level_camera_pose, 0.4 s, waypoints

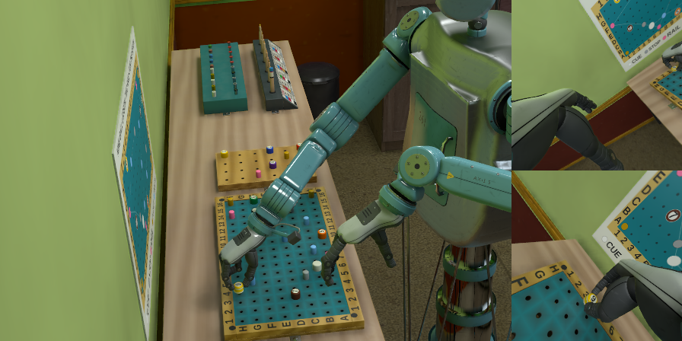R -111 1117 1399, -6 100 -2, -94 -6 -33, 8, tips 15 31 124, 15 63 125, 6 44 64. L 127 861 1104, 0 100 0, 97 0 25, 96, tips 15 12 123, 21 -106 124, 4 -106 125. Base. Camera 1189, -3 51 86, 100 6 0
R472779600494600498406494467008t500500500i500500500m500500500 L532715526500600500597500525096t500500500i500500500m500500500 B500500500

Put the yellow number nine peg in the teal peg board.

R472783598494600498406494467000t500507498i501493498
